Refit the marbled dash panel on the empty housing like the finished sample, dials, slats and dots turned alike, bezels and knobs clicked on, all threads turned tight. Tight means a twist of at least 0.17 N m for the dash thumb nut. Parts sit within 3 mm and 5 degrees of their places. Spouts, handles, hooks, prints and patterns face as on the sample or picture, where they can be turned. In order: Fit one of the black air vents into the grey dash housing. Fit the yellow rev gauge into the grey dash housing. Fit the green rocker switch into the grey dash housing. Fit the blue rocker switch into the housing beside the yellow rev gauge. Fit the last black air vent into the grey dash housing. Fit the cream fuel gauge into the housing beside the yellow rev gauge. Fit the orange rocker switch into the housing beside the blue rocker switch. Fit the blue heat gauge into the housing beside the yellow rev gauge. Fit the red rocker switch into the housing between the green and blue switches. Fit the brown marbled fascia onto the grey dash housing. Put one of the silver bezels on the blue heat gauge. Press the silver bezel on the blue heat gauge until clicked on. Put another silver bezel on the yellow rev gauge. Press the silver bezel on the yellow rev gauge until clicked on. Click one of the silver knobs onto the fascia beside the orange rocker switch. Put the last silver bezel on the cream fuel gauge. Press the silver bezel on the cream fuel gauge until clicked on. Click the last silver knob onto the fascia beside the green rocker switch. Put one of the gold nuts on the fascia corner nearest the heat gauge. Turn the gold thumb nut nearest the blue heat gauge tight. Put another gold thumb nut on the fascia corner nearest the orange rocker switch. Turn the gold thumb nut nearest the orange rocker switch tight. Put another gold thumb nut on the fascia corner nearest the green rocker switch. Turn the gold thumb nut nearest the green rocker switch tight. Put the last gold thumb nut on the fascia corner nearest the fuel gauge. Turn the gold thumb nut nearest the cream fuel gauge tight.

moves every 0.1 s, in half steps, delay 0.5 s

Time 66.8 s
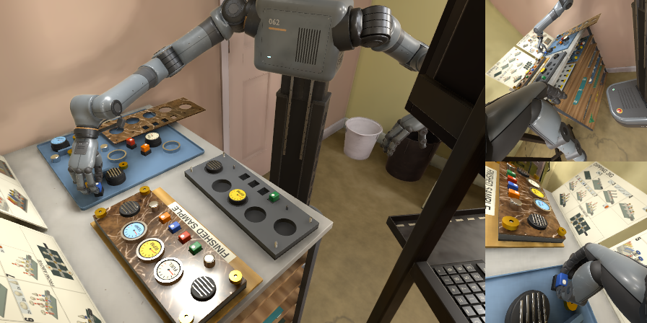C536 R396653426500600500494500400022t516527624i525565625m506567625r487540567e436598530 L625632452500600500600500508096t517513622i529394623m506393625r482393621e656592537

Rm500494500
Rm500494500
Rt501505499i500499500m500499499
Rt501511498i500496499m500497498r500500498
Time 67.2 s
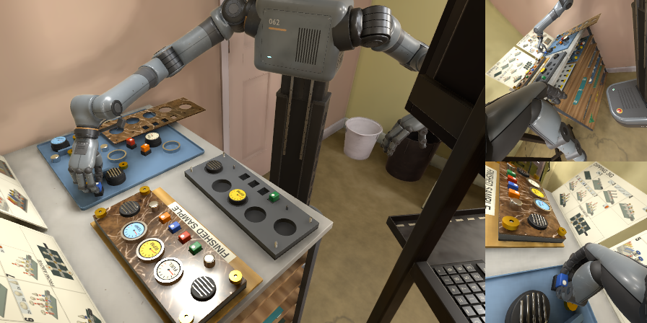C536 R397653427500600500494500400020t516526624i525565625m506560625r487540567e436599530 L625632452500600500600500508096t517513622i529394623m506393625r482393621e656592537

Rt501513497i500495499m500497497r500500497
Rt501513497i499493498m500495497
Rt502514496i499491497m500495497r500500497
R500496500r500500497
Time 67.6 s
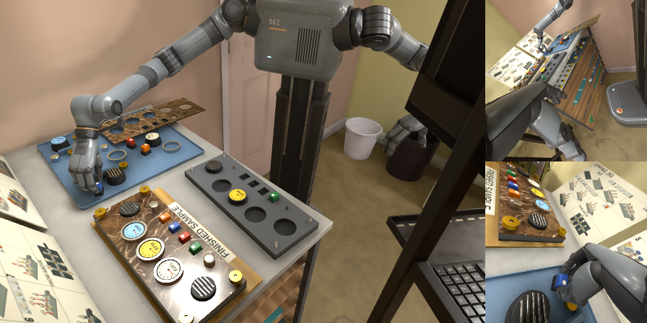C536 R397653427500600500494500400018t516525624i525565625m506554625r487540567e436599530 L625632452500600500600500508096t517513622i529394623m506393625r482393621e656592537

R500488500t502514496i499489497r500500497
R500476500r500500497
R504466501500498500500e488484508
R518452502500490500500m500496499r500501497
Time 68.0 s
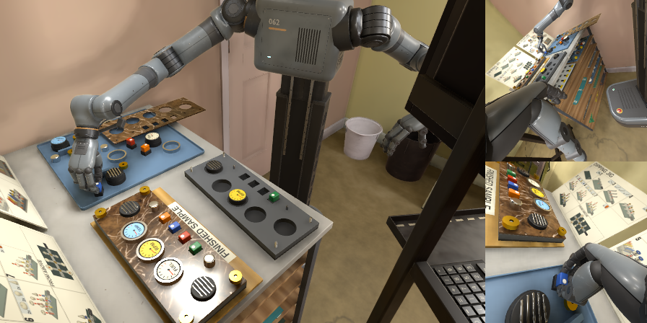C536 R397653427500600500494500400013t516529623i525565625m506553623r487540564e436599530 L625632452500600500600500508096t517513622i529394623m506393625r482393621e656592537

R540446503500480500500
R575458504500462500500t502515496
R603476507500446500500r500501499
R620490506500440500500t502517495i499487496m500496498
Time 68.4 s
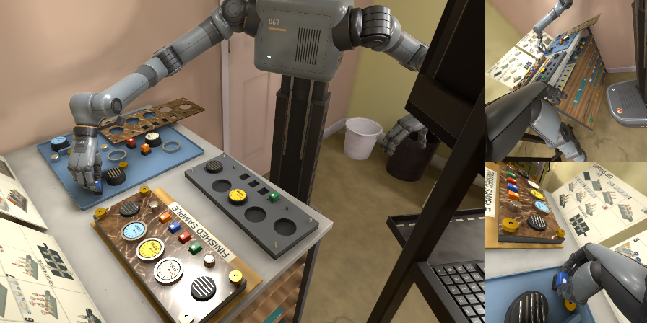C536 R397651427500600500494500400012t516530623i525565625m506552623r487540560e436598531 L625632452500600500600500508096t517513622i529394623m506393625r482393621e656592537

R621498507500438498500t502519494i499486496m500495497r500501499
R623502507502436498500t503520493i499485495m500494497r500501499
R624500505500436498500t503521493
R624500505500436498500i499485495
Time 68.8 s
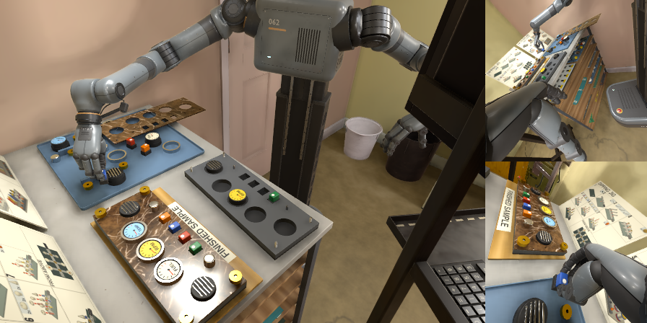C536 R405641427500600500509500400012t516530623i525565625m506552623r487541558e433595534 L625632452500600500600500508096t517513622i529394623m506393625r482393621e656592537

R623500507500436498500
R623500507500436500500
R623500507500438500500
R624500505500438498500
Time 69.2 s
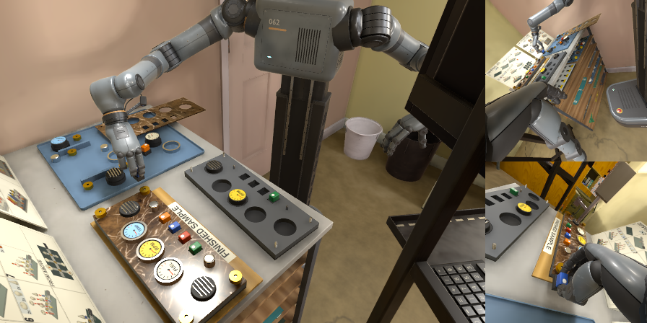C536 R431640429499600500552500415011t516530623i525565625m506551623r486542557e434596535 L625632452500600500600500508096t517513622i529394623m506393625r482393621e656592537

R622500505502438498500t503518495i499486496m500497499
R621500507502438500500t503516496i499487496
R620500506500438500500t502514496m500498499
R611500506500444498500
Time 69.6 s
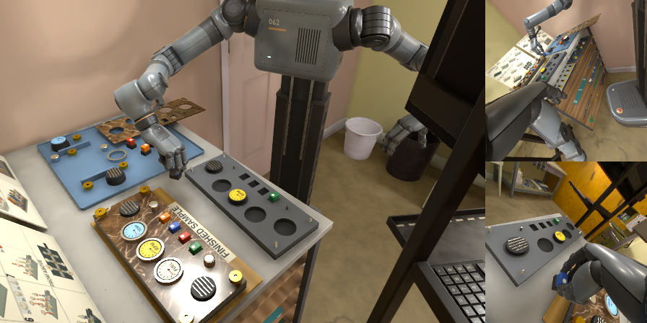C536 R457640430500600500585500448011t516530623i525565625m506551623r486543556e436598528 L625632452500600500600500508096t517513622i529394623m506393625r482393621e656592537

R599502506500450498500t502517495i499486496m500497499
R581510506500458500500t503519494i499485495m500496498
R560520505500468500500t503521493i499484495m500495498
R536524504500482500500
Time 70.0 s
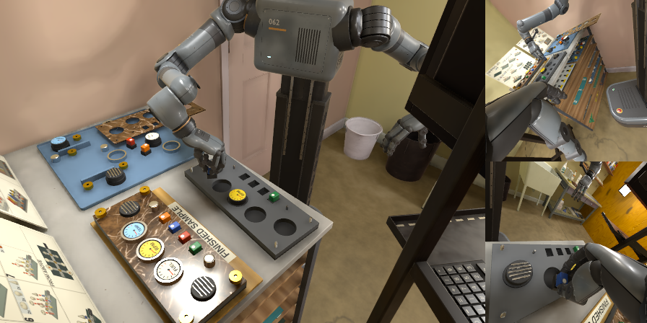C536 R484640432500600500600501492011t516530623i525565625m506551624r486543556e442600516 L625632452500600500600500508096t517513622i529394623m506393625r482393621e656592537

R516522502500492500500t502514496i499487496m500498499
R504514501
R500506500
R500502500
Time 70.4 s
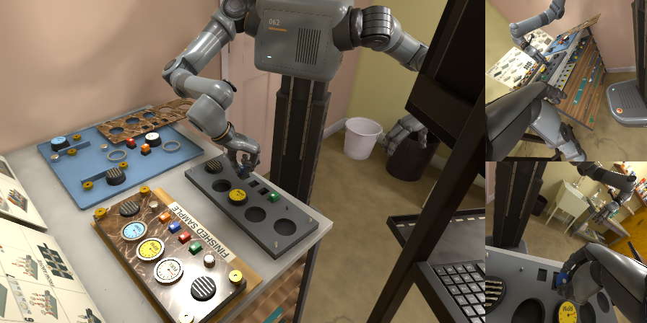C536 R505641433500600500595500530011t516530623i525565625m506552624r486543556e451600503 L625632452500600500600500508096t517513622i529394623m506393625r482393621e656592537

hold
hold
R504500499502502509500
R509502498506502518500
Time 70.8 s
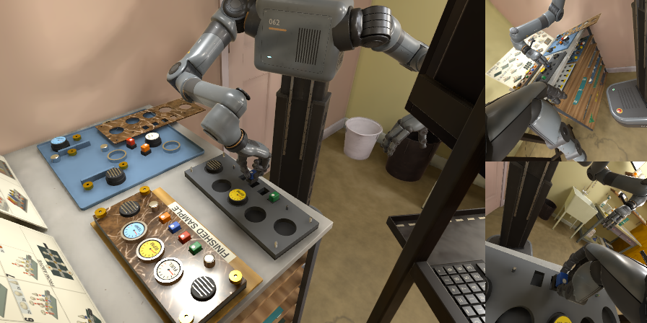C536 R510645433500600500592500539012t516530623i525565625m506552624r486543556e455601501 L625632452500600500600500508096t517513622i529394623m506393625r482393621e656592537

R511502498509502523500
R511502498507504522500t503515496i499486496m500499500
R508504500503502513500
R502506500501500504500
